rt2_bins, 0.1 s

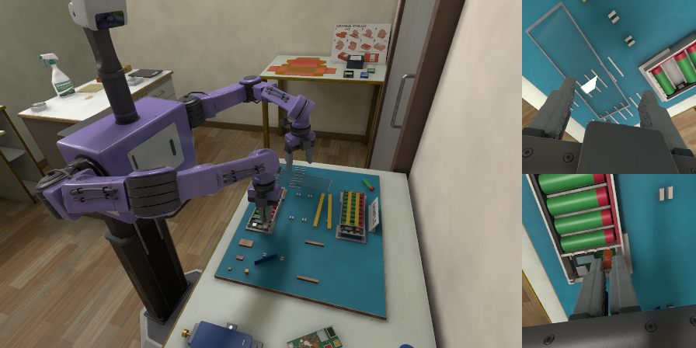R 436 82 65, 1 0 -100, 99 14 0, 10. L 466 321 131, 0 1 -100, -65 -76 -1, 73. Base. Camera 730 -516 723, -36 72 -59, 91 42 -5

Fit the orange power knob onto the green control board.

0 128 128 128 128 128 128 255 128 128 128 128 128 128 56 128 128 128
